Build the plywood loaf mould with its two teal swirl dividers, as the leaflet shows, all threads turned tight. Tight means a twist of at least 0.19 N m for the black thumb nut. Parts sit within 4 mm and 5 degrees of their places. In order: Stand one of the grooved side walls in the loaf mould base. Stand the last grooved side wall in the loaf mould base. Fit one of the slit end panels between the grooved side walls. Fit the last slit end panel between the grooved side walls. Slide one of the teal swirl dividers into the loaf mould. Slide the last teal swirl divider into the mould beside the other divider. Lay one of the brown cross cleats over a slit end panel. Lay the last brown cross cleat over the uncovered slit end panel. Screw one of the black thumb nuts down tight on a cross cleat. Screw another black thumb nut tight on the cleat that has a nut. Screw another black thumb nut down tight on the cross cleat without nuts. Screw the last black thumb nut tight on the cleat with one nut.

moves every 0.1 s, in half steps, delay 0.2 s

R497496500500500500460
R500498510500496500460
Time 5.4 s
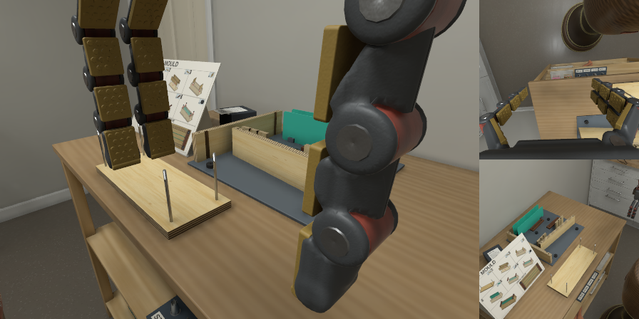C523 R495520279499600500434500575132e414383285

R507502528500490500460
R514506555500480500500
R524512582500470500460
R530516601501462498460
R533516611501456498460
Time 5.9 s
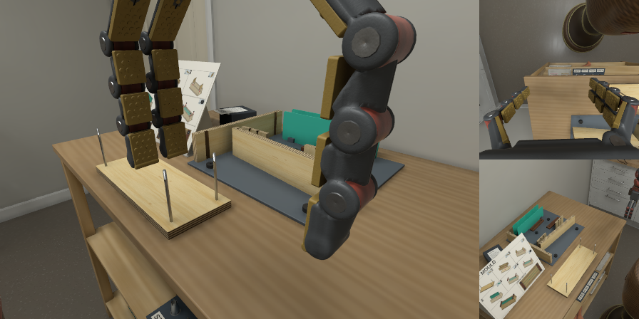C523 R498521287499600500427500568122e417384287

R533516614501454498460
R534516616501456498460
R534516616503456500460
R537516616503454500461
R537516616503454500500
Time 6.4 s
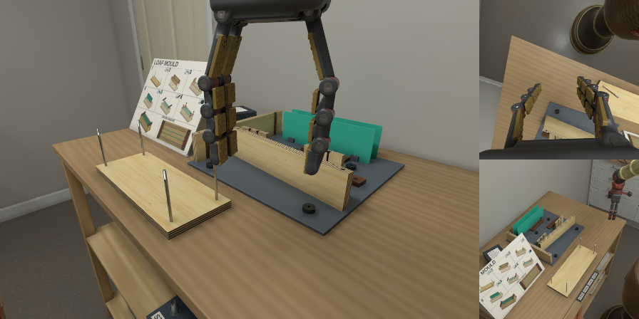C523 R507526317499600499406500535076e428389297

R537516616504456498500
R535516615504456498500
R535518615501456498500
R535518615501454498500
R537516616503454500500
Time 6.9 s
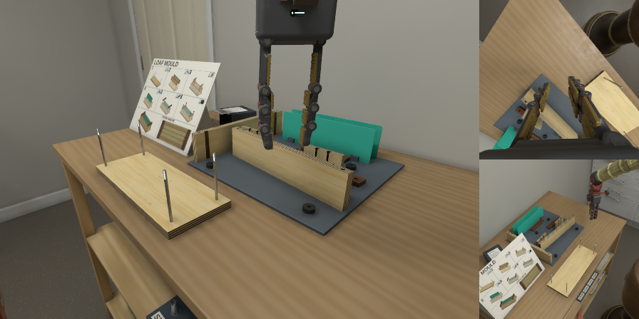C523 R518532347499600499400499495042e440397311

R535516615503456500500
R536516613504456498500
R533514601502460497500
R526510583502466497500
R518506560503476500500
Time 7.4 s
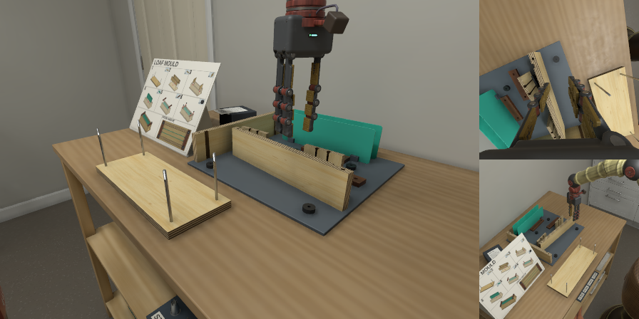C523 R528537378499600499410499456042e451410328

R512502538503484500500
R509500519503490500500
R505500511501494498500
hold
hold
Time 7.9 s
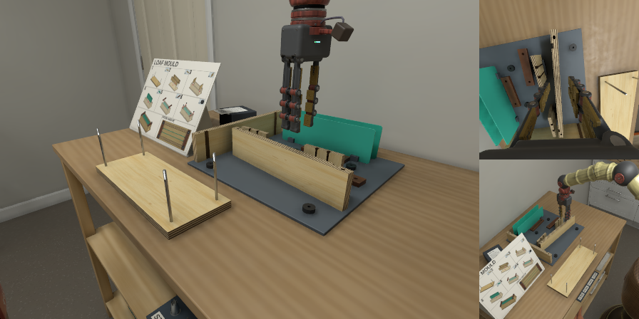C523 R532540390500600500419499441042e455419336

R498498499
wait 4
R498494496
hold
R498494496
hold
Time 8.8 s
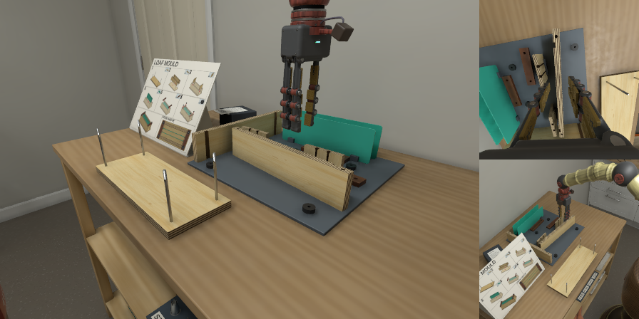C523 R532539391500600500420500441042e455419337

hold
R492510507
R486526519
R478546531500498500500
R474558535
R475564531
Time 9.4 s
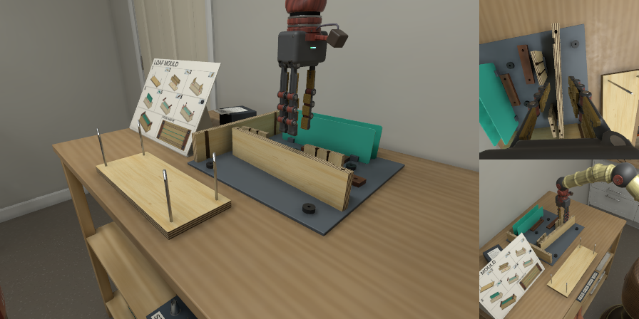C523 R531543394500600500420500440042e455421338

R478560526
R483552520
R485544514
R489532509
R492518504
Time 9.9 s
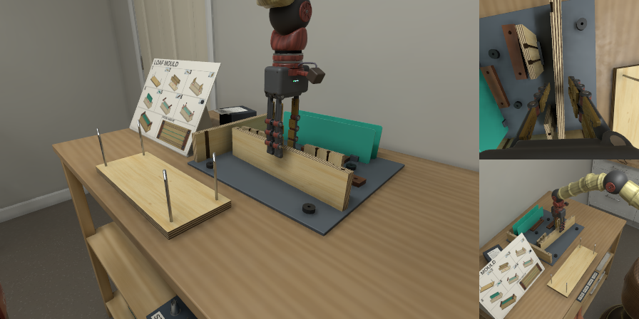C523 R525559401500600499420500440042e456429345

R497506500
hold
hold
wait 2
R500496497502500501460
R500496497500500500460
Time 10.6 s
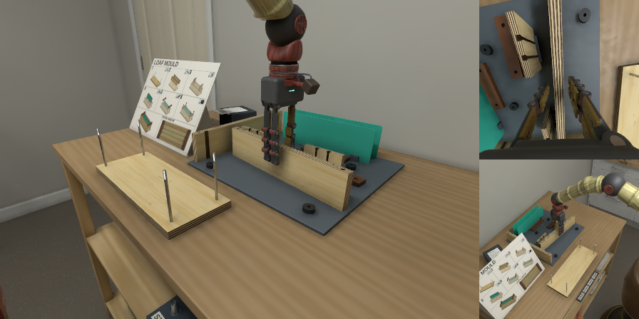C523 R524563403500600500420500440042e457432347

R500496497500500500460
hold
R500498497500500500461
hold
hold
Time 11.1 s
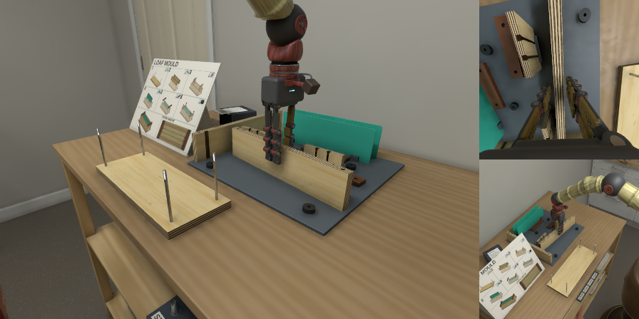C523 R524563403500600500420500440029e457432347

hold
hold
hold
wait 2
R498474499
R497450498
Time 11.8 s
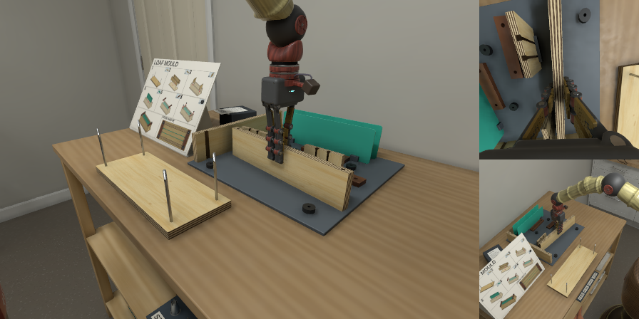C523 R524564403500600499420500440018e457432347

R500412497
R496388495
R496384495
R488402493
R468436489
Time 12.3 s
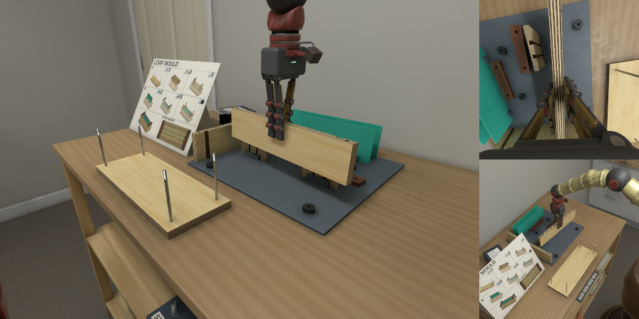C523 R524546403500600500420500440018e453424344

R444460481500498500500
R412476471500496500500
R390476464500494500500
R381478460499494502500
R381478460500494503500
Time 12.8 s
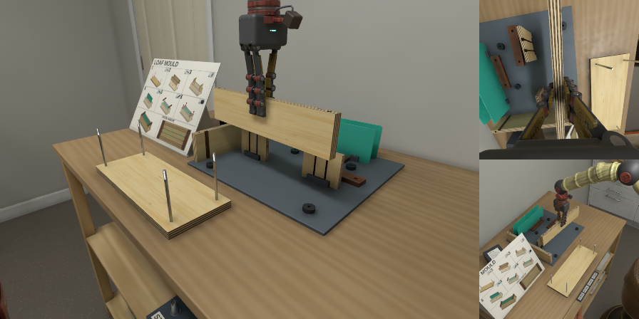C523 R509534398501600500421501438018e442410338

R384482462500494503500
R384484462499494502500
R382484461498494503500
R384484462
R397486464500496503500
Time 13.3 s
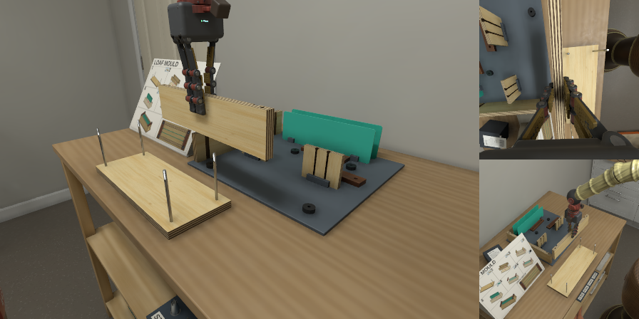C523 R478530389501600500425501434018e423395328

R415488470499496502500
R439490478499496502500
R462492487
R479494492
R486494495
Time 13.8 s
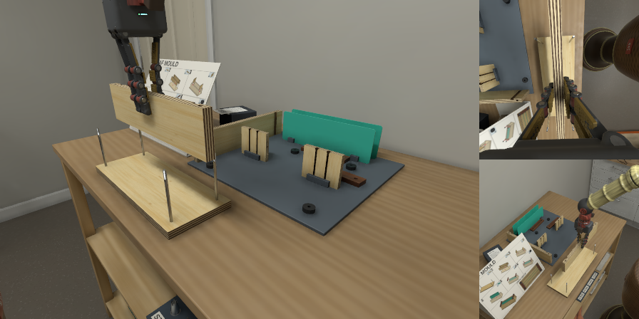C523 R455527382501600500427501432018e408388319

hold
R498494496
hold
hold
R500494497
hold
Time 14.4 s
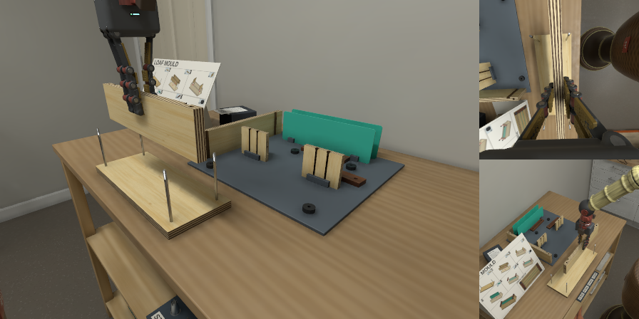C523 R453527381500600500427500432018e406387318

R484498501
R458506506500498500500
R441512509
R441510509
R454506506
R468504504
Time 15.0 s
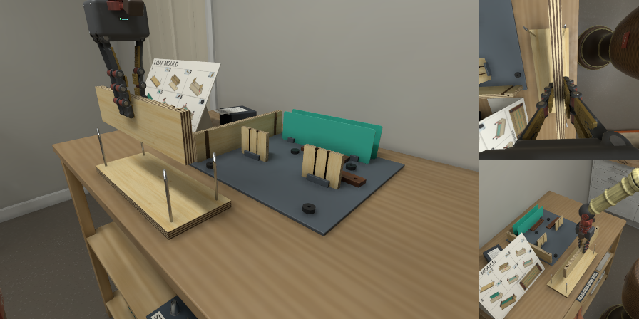C523 R446529383501600499428500431018e404387319

R481506499
R492508497500500500500
R500510497
R501508498
R500508497
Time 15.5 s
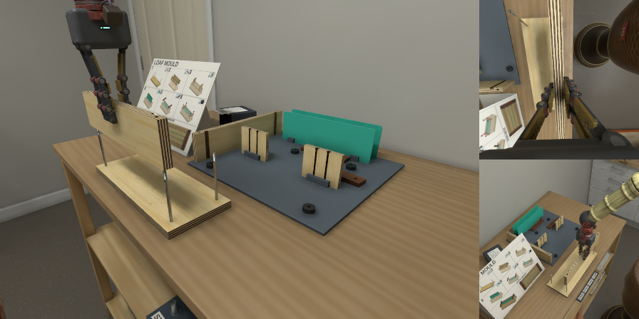C523 R438532384501600499428500431018e402387320

R500508497
R500506497
R500500497
hold
hold
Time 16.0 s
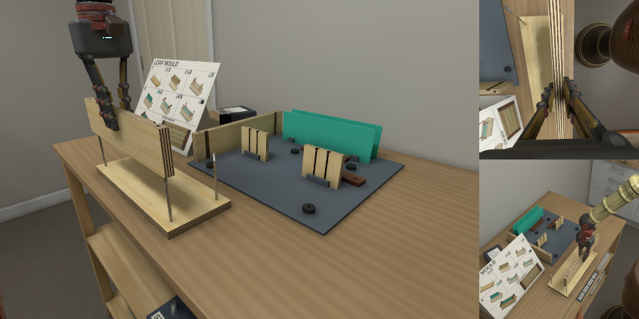C523 R438536385501600499428500431018e403389322

hold
R500498497
R502504497
R501510496
R500512497
R500508497
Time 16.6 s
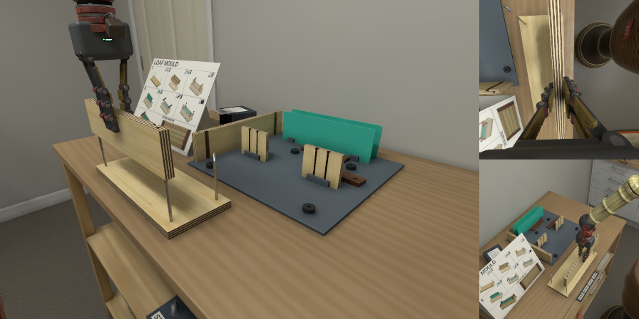C523 R438537385501600499428500431018e404389323

hold
hold
hold
hold
R500516497
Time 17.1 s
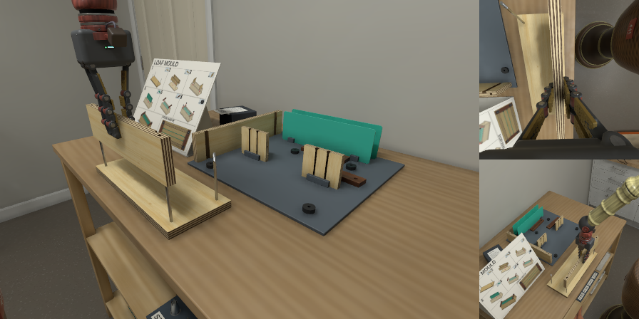C523 R438540384501600499428500431018e404390324

R500540497
R498562496
R500568497
R500560497
R498546496
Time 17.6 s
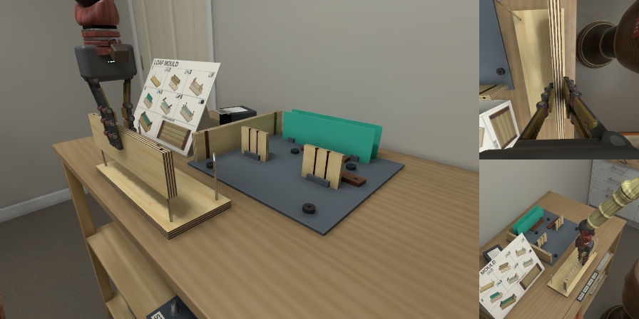C523 R438548384501600499428500431018e407394330

R498530496
R499520494
R501508496
hold
hold
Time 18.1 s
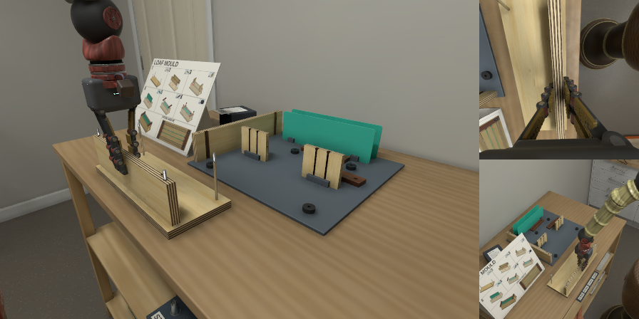C523 R438561384501600499428500431018e411400337

R500504497500500500524
hold
hold
hold
hold
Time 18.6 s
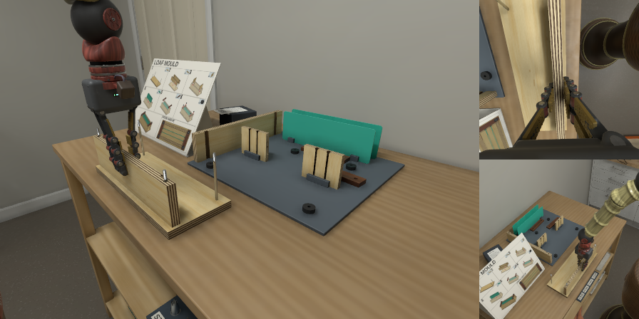C523 R438561384501600500428500431018e412401337

hold
R499494494
hold
R500484497
R501462498
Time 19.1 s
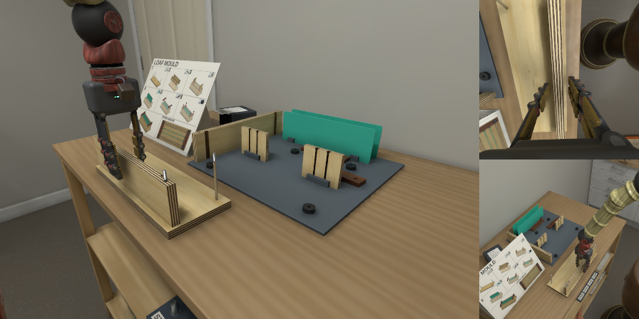C523 R438562384501600499428500431042e412401338

R501436498
R501418498500502500500
R511422508500510500500
R527448527500522500500
R549472551499536502500
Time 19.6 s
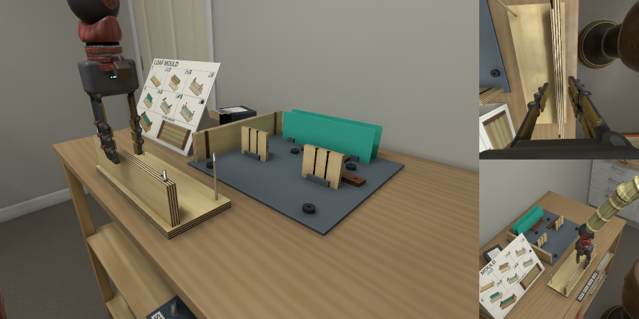C523 R438550384501600500427501431042e408395330

R568484572499550502500
R582486585500560500500
R583486586500566500500
R583482586503566500500
R582482587503566500500
